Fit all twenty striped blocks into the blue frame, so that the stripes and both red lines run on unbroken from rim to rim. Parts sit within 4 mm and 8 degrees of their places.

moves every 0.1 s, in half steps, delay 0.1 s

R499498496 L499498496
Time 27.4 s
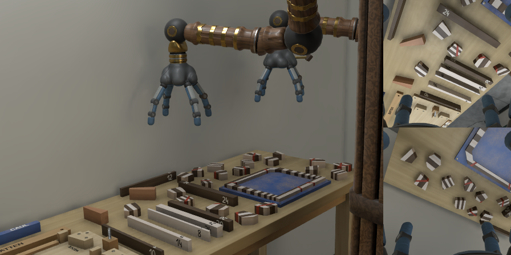C512 R584573728500600500414500449195t500390679i609500679m500609679r391500679e676509679 L488577660500600500586500551195t500610679i610500679m500390679r390500679e581513612

Li503500499r497500499
Li513500495r487500495
Li523500489r477500489
Li529500483r471500483
Li523500484r477500484
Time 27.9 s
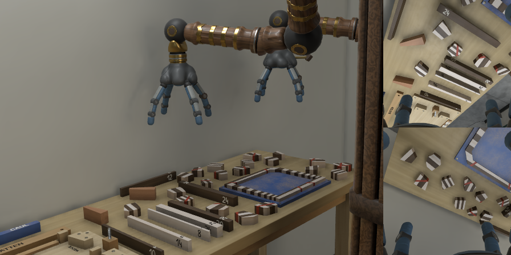C512 R584573728500600500414500449195t500390679i609500679m500609679r391500679e676509679 L488577660500600500586500551195t500610679i631500669m500390679r369500669e581513612

Li514500489r486500489
Li507500494r493500494
hold
hold
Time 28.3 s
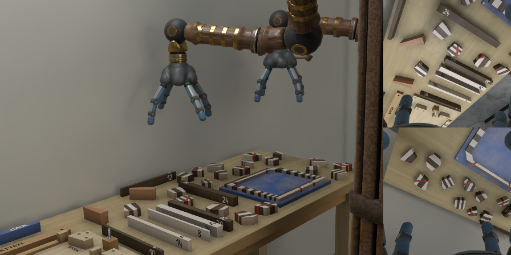C512 R584573728500600500414500449195t500390679i609500679m500609679r391500679e676509679 L488577660500600500586500551195t500610679i645500658m500390679r355500658e581513612

Ri503500499r497500499 Li501500499r499500499
Ri513500494r487500494
Ri523500489r477500489
Ri526500486r474500486
Ri522500486r478500486
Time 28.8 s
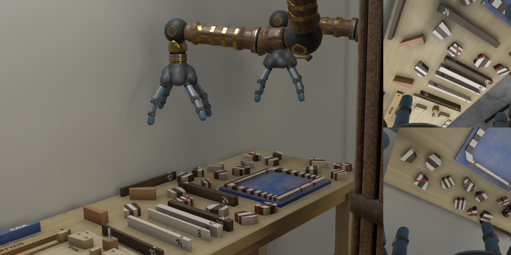C512 R584573728500600500414500449195t500390679i626500672m500609679r374500672e676509679 L488577660500600500586500551195t500610679i646500657m500390679r354500657e581513612

Ri516500488r484500488
hold
hold
hold
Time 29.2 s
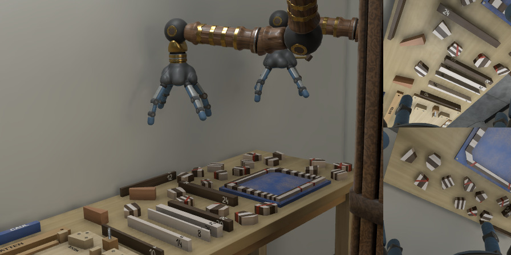C512 R584573728500600500414500449195t500390679i646500658m500609679r354500658e676509679 L488577660500600500586500551195t500610679i646500657m500390679r354500657e581513612

Le488510492
Le476530475
Le468542465
Le465542464
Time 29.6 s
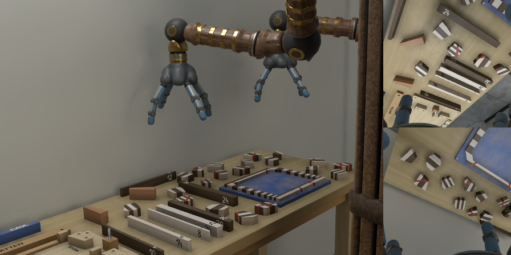C512 R584573728500600500414500449195t500390679i646500658m500609679r354500658e676509679 L488577660500600499586501551195t500610679i646500657m500390679r354500657e579517609

Le463536464
Le462532467
R501498497 Le462530467
Le461528470
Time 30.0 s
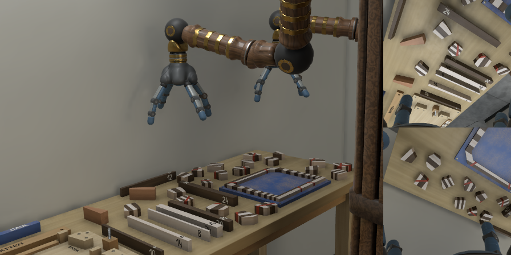C512 R584573728500600500414500449195t500390679i646500658m500609679r354500658e676509679 L488577660500600499586501551195t500610679i646500657m500390679r354500657e570527598

Le462524471
Le462520473
Le463516475
Le464514477
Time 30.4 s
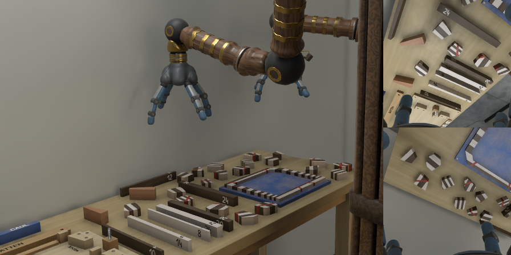C512 R584573728500600500414500449195t500390679i646500658m500609679r354500658e676509679 L488577660500600499586501551195t500610679i646500657m500390679r354500657e564532592

Le465514479
Le465512481
Le468510482
Le468508484
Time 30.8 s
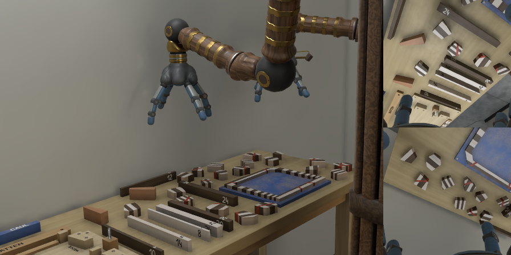C512 R584573728500600500414500449195t500390679i646500658m500609679r354500658e676509679 L488577660500600499586501551195t500610679i646500657m500390679r354500657e557535586

Le468506484
hold
Le487500499
hold
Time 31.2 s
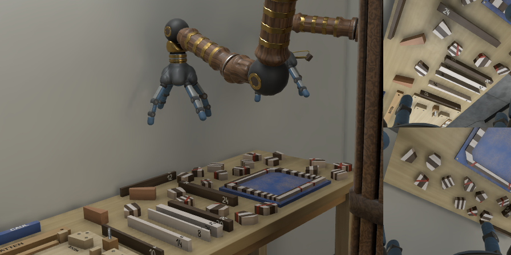C512 R584573728500600500414500449195t500390679i646500658m500609679r354500658e676509679 L488577660500600500586500551195t500610679i646500657m500390679r354500657e552537582

hold
hold
Rt500505500m500496500 Lt500495500m500505500
Rt500510500m500490500 Lt500490500m500510500
Rt500512500m500488500 Lt500488500m500512500
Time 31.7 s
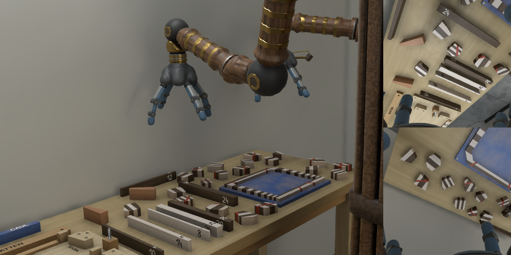C512 R584573728500600500414500449190t500395679i646500658m500605679r354500658e676509679 L488577660500600500586500551190t500605679i646500657m500395679r354500657e551538581

Rt500510500m500489500 Lt500490500m500511500
Rt500507500m500489500 Lt500493500m500511500
Rt500505500m500489500 Lt500495500m500511500
Rt500505500m500489500 Lt500495500m500511500
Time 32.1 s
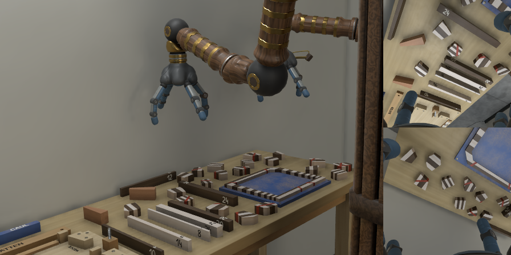C512 R584573728500600500414500449167t500406679i646500658m500592679r354500658e676509679 L488577660500600500586500551167t500594679i646500657m500408679r354500657e551538581

Rt500506500m500489500 Lt500494500m500511500
Rt500507500m500489500 Lt500493500m500511500
Rt500508500m500489500 Lt500492500m500511500
R500496494t500508500m500489500 Lt500492500m500512500
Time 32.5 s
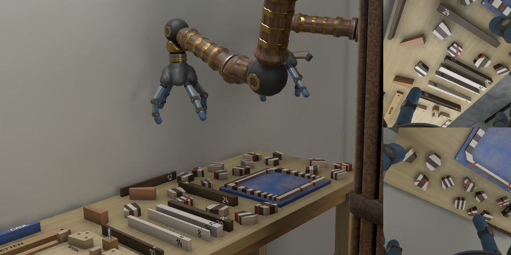C512 R584573728500600500414500449146t500414679i646500658m500579679r354500658e676509679 L488577660500600500586500551146t500586679i646500657m500421679r354500657e551538581

Rt500508500m500489500 L500498494t500492500m500512500
Rt500508500m500488500 Lt500492500m500512500
Rt500508500m500488500 Lt500492500m500512500
R499498496t500508500m500488500 Lt500492500m500512500
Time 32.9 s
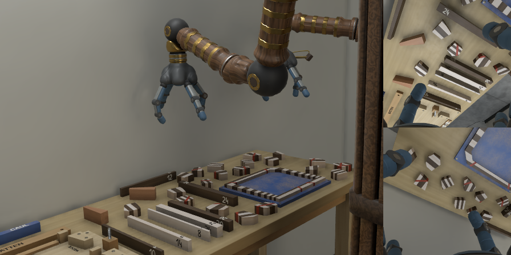C512 R584573728500600500414500449123t500424679i646500658m500566679r354500658e676509679 L488577659500600500586500551122t500576679i646500657m500435679r354500657e551538581

Rt500509500m500487500 Lt500491500m500512500
Rt500511500m500487500 Lt500489500m500513500
Rt500512500m500488500 Lt500488500m500512500 B501494502
Rt500512500m500494500 Lt500488500m500506500 B504484506
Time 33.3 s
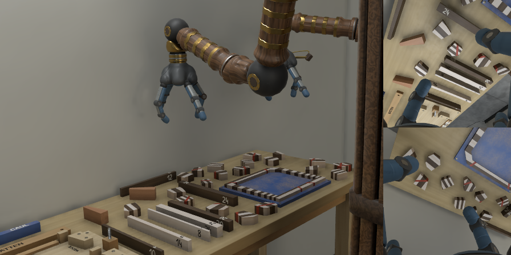C512 R584573728500600500414500449096t500435679i646500658m500551679r354500658e676509679 L488577659500600500586500551096t500565679i646500657m500449679r354500657e551538581

Rt500513500m500496500 Lt500487500m500504500 B506472510
Rt500513500 Lt500487500 B508463513
Rt500503499m500493498 Lt500497499i499500501m500506498r501500501 B510455515
Rt500510496i497500503m500482493r503500503 Lt500490496i495500505m500518493r505500505 B512450516
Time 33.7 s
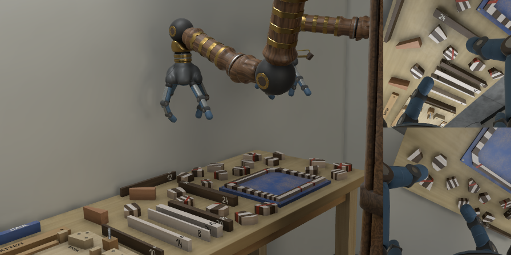C512 R588573737500600500416500446074t500452679i646500658m500545679r354500658e683509692 L496577665500600500584500554073t500548679i646500657m500455679r354500657e561538590

Rt500502500i500500499m500499500r500500499 Lt500498500i501500500m500501500r500500501 B512448518
Rt500509498i498500501m500493498r502500501 Lt500490498i497500502m500508498r503500502 B512449518
Rt500497502i502500498m500510504r498500498 Lt500503502i502500498m500490504r498500498 B511452517
Rt500499501m500507502 Lt500501501i503500497m500493502r497500497 B510457515
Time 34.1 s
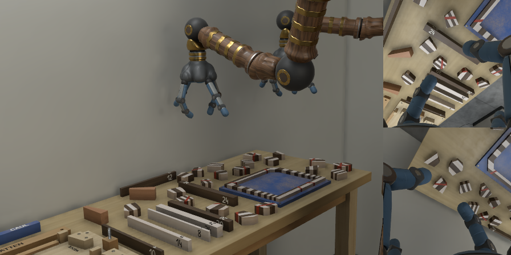C512 R595573751500600500419500442060t500457677i644500659m500537677r356500659e690509707 L506577674500600500581500558060t500542677i642500661m500463677r358500661e573538600

Li503500497r497500497 B508464513
Li505500496r495500496 B506473510
Li505500496 B503484506
Li503500497
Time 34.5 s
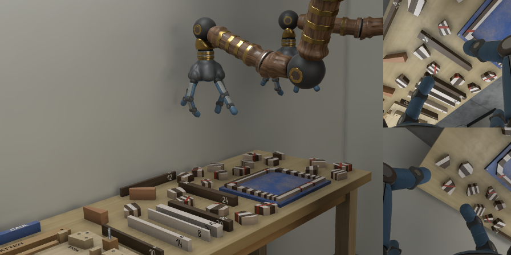C512 R598573760500600499421499439070t500455679i646500657m500544679r354500657e695509721 L512577680500600499579500561070t500545679i642500661m500456679r358500661e583538609

Li503500497
Li501500499
hold
hold
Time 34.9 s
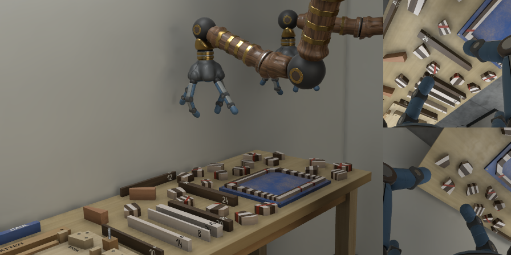C512 R597572759500600500421500439070t500455679i646500657m500545679r354500657e696509722 L511577679500600500579500561070t500545679i646500657m500456679r356500659e583538610

hold
hold
hold
hold
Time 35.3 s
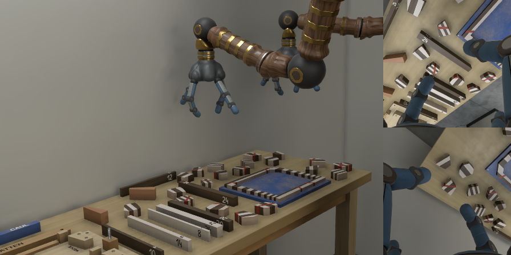C512 R598573760500600500421500439070t500455679i646500657m500545679r354500657e696509723 L512577680500600500579500561070t500545679i646500657m500456679r356500659e584538610

hold
hold
L500498500500502500500
L501498504500504500500
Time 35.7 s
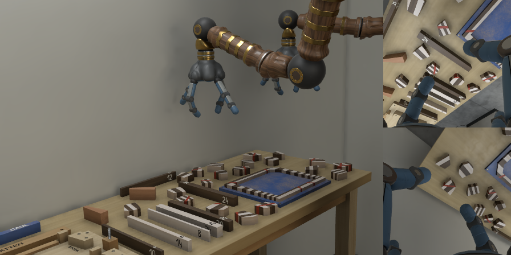C512 R598573760500600500421500439070t500455679i646500657m500545679r354500657e696509723 L512577680500600500579500561070t500545679i646500657m500456679r356500659e584538610

L502496506502508499500
L502494510503514501500
L503492514503518501500e487496505
L504492516503520501500e482496502
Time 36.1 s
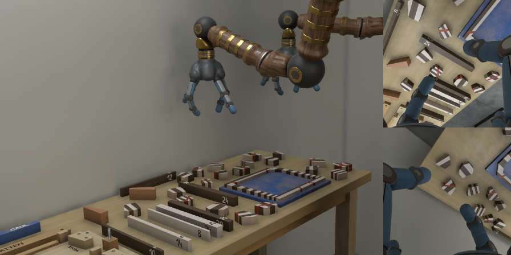C512 R598573760500600500421500439070t500455679i646500657m500545679r354500657e696509722 L512576683500600501585500553070t500545679i646500657m500456679r356500659e582537611

L502492518503524501500e482494504
L504492522503528501500e481494507
L506492523503532501500e479494508
L506492523503534501500e479494506
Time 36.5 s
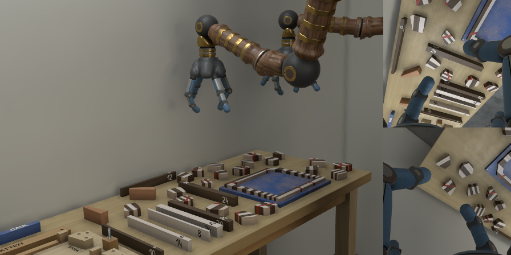C512 R598573760500600500421500439070t500455679i646500657m500545679r354500657e696509722 L513575688499600502594501533070t500545679i646500657m500456679r356500659e579537611

L509492524503536501500e479494506
L509494524501540502500e476494505
L510496522501542502500e474494503
L511500519501544502500e474494499
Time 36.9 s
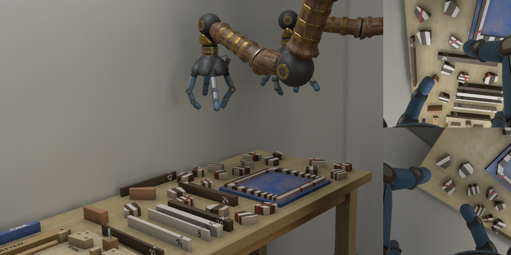C512 R598573760500600500421500439070t500455679i646500657m500545679r354500657e696509723 L515574694498600503600502503070t500545679i646500657m500456679r356500659e574536611

L513502519501546502500e474494499
L513504517500546500500e472492500
L513508512498548501500e470492498
L514512508496548501500e471494496
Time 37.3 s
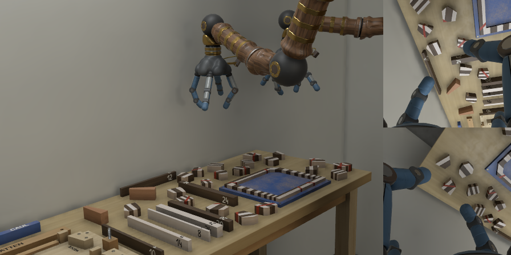C512 R598573760500600500421500439070t500455679i646500657m500545679r354500657e696509722 L518575699498600502594503467070t500545679i646500657m500456679r356500659e569535609

L514514503496548500500e470494494
L515516501496546500500e470494494
L514520497495546498500e471494491
L514524491495546498500e473496491
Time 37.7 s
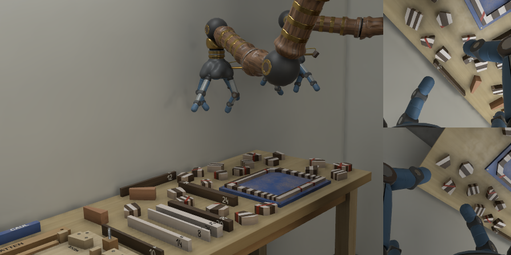C512 R598573760500600500421500439070t500455679i646500657m500545679r354500657e696509722 L522579699498600499576501435070t500545679i646500657m500456679r355500659e563535607

L514526486495544498500e474496488
L515528484492542496500e475494490
L515530482492540496500e475494490
L513530478493536494500e477496489
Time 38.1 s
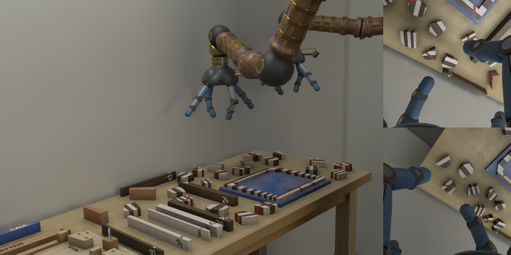C512 R598573760500600500421500439070t500455679i646500657m500545679r354500657e696509722 L525586697499600494550495413070t500545679i646500657m500456679r355500659e559534603

L513530476492534495500e477496489
L510528475492532495500e479494491
L510526475493530494500e482494492
L510524475494526496500e482496492
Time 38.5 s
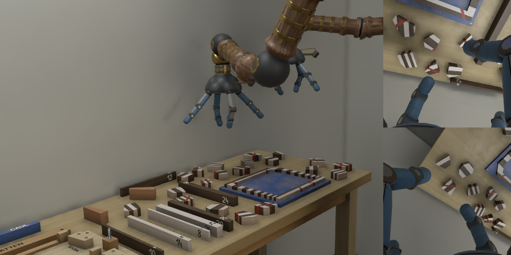C512 R598573760500600500421500439070t500455679i646500657m500545679r354500657e696509722 L528593692500599488526488404070t500545679i646500657m500456679r355500659e555534599

L508524476494522496500e483496494
L507520478494520496500e486496497
L506516481496516495500e487494499
L505514483496512495500e489496500
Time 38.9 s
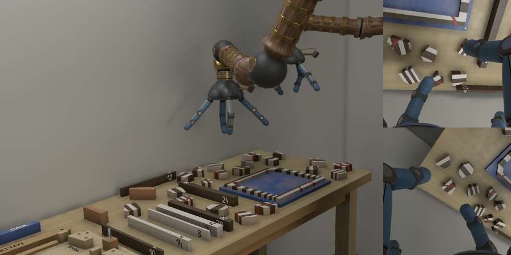C512 R598573760500600500421500439070t500455679i646500657m500545679r354500657e696509722 L529597688501599484511484402070t500545679i646500657m500456679r355500659e553534597

L503510486497510497500e490496502
L505506490
L502502495500502500500
R501498497
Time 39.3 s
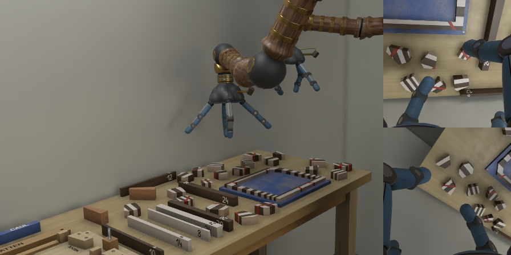C512 R598573760500600500421500439070t500455679i646500657m500545679r354500657e696509723 L530599685501598482505482402070t500545679i646500657m500456679r355500659e553535596

hold
hold
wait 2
Re493502505 L500496496e492500507
Le492506507
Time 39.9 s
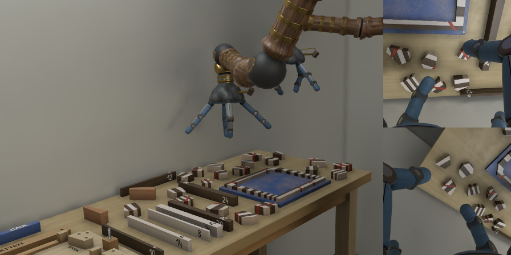C512 R598573760500600500421500439070t500455679i646500657m500545679r354500657e696509723 L530599685501598482505482402070t500545679i646500657m500456679r355500659e553535596

R501496497e494506507 Le492508507
Re495508508 Le493510509
Re493510509 L499498498e493514509
Re493514509 Le491516510
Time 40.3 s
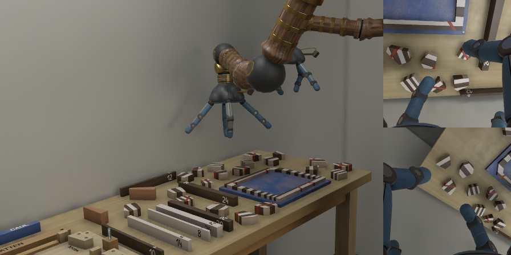C512 R598573760500600500421500439070t500455679i646500657m500545679r354500657e696511723 L530599685501598482505482402070t500545679i646500657m500456679r355500659e552537596

R499496496e493514509 Le491518510
Re493516511 Le491520510
Re493518511 Le489522510
Re493520511 Le486524509
